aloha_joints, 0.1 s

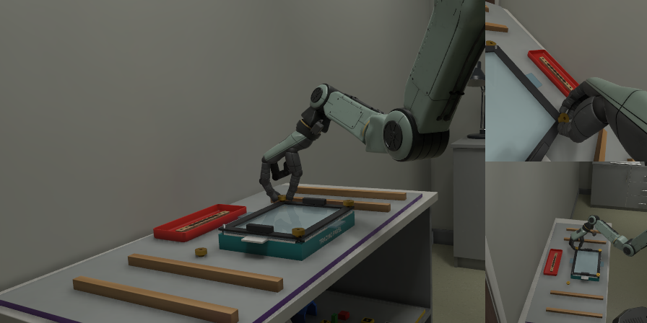R joints 58 26 81 28 -83 -50, 490 -463 78, 0 0 -100, 100 -10 0, 16, tips 18 38 148, 30 74 150, 8 73 149, -13 50 70. Torso joints 665. Base. Camera 274 880 370, 23 -96 -15, -97 -22 -6
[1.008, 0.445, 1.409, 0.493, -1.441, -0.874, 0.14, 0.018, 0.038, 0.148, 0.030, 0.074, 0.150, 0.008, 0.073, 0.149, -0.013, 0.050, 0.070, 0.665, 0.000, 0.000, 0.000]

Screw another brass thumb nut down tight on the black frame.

[0.959, 0.368, 1.531, 0.324, -1.340, -0.540, 0.01, 0.022, 0.055, 0.143, 0.030, 0.066, 0.147, 0.007, 0.067, 0.147, -0.013, 0.050, 0.068, 0.665, 0.000, 0.000, 0.000]
